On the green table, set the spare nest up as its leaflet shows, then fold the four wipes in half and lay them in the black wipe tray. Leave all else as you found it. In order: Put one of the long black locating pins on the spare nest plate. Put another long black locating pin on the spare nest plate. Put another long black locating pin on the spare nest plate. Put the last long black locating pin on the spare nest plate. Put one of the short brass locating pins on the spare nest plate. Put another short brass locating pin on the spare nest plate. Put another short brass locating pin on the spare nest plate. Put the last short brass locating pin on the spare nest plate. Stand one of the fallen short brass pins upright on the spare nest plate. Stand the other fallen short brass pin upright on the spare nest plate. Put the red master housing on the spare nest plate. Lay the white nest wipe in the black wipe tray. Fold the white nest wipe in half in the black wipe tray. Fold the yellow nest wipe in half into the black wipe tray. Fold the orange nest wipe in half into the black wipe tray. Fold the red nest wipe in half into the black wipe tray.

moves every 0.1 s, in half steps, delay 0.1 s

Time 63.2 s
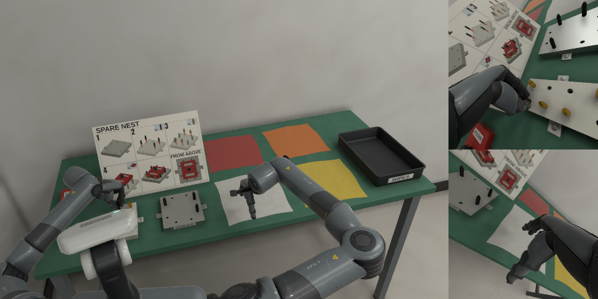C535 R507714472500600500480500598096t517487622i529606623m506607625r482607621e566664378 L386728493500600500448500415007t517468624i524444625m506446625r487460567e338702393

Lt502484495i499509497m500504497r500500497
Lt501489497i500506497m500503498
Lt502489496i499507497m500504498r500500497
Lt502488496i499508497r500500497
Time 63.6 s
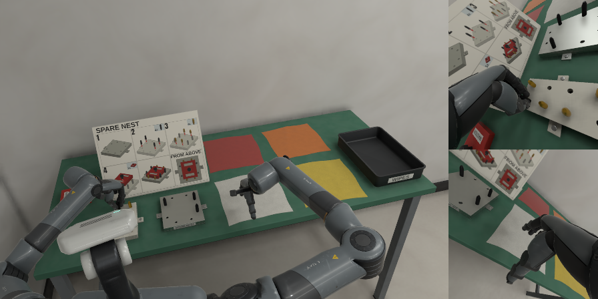C535 R507714472500600500480500598096t517487622i529606623m506607625r482607621e566664378 L386728493500600500448500415003t516465623i524445625m506447624r487460564e338702393

Li499509497m500505498r500500497
Lr500500497
Lr500500497
L500496500
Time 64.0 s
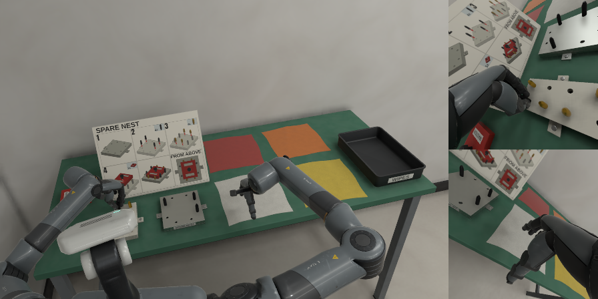C535 R507714472500600500480500598096t517487622i529606623m506607625r482607621e566664378 L386728493500600500448500415002t516465623i524445625m506447624r487460560e338702393

L500494500m500504498r500499498
L500490500
L499486498
L499480498r500499499
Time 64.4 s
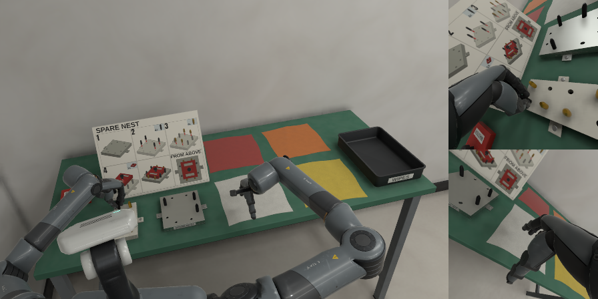C535 R507714472500600500480500598096t517487622i529606623m506607625r482607621e566664378 L386726493500600500448500415002t516465623i524445625m506447624r487459558e338702393

L500478500
L500482500
L500484500
L500478500
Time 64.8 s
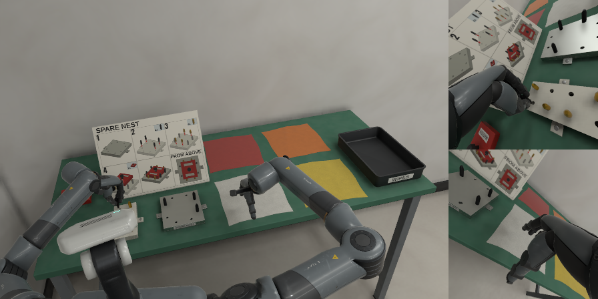C535 R507714472500600500480500598096t517487622i529606623m506607625r482607621e566664378 L386722492500600500448500415002t516465623i524445625m506447624r487458557e338700394

L500470500
L502462499
L506458498
L519466494
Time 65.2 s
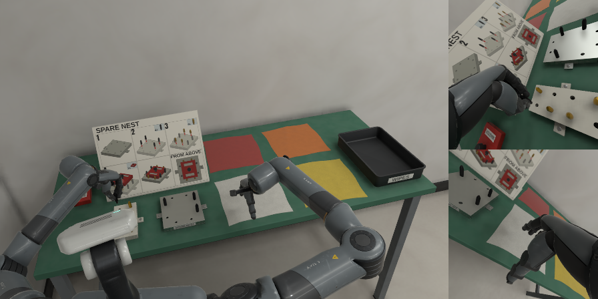C535 R507714472500600500480500598096t517487622i529606623m506607625r482607621e566664378 L386715492500600500448500415002t516465623i524445625m506447624r487458557e338698395

L537482489
L549492488e506496508
L553498486
L555500486
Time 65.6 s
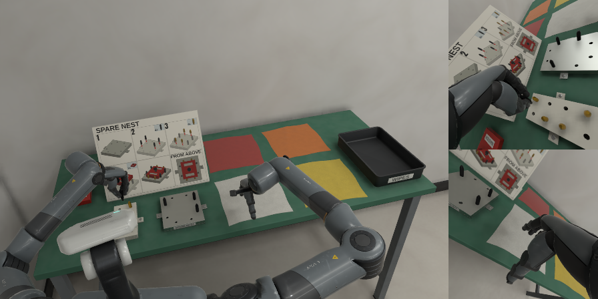C535 R507714472500600500480500598096t517487622i529606623m506607625r482607621e566664378 L394711490500600500448500415002t516465623i524445625m506447624r487458557e340696397

L557500485
L557498485
L554500484
L555500486
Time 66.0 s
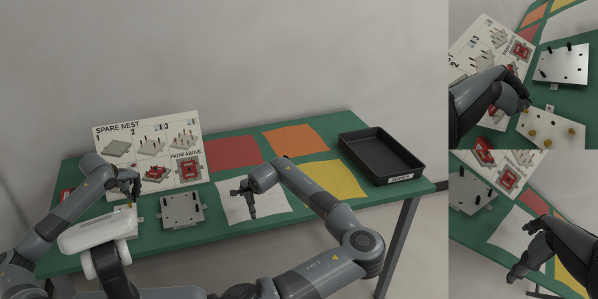C535 R507714472500600500480500598096t517487622i529606623m506607625r482607621e566664378 L406711487500600500448500415002t516465623i524445625m506447624r487458557e343697399

L555500486
L555500486i499510496m500503499r500499499
L555498486
L556500483
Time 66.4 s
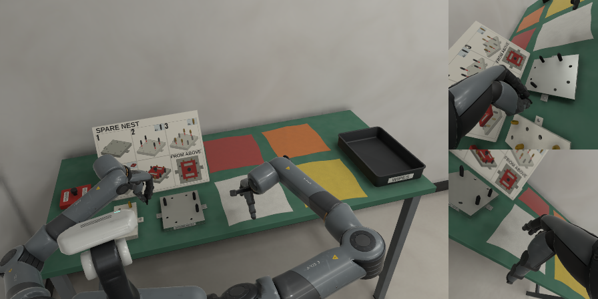C535 R507714472500600500480500598096t517487622i529606623m506607625r482607621e566664378 L418712483500600500448500415002t516465623i524446625m506447624r486458557e347698403

L554500484
L552502485
L547504487
L533520490
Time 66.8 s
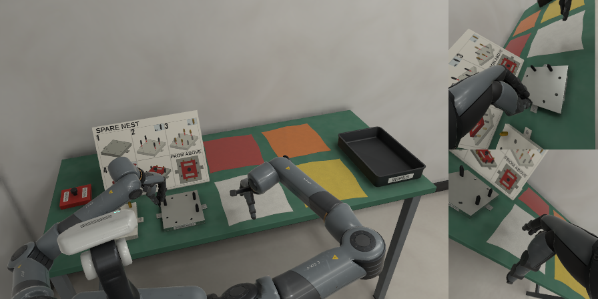C535 R507714472500600500480500598096t517487622i529606623m506607625r482607621e566664378 L431712479500600500448500415002t516465623i524446625m506447624r486457556e353699407

L517532495
L506536498
L500532500
L500524500
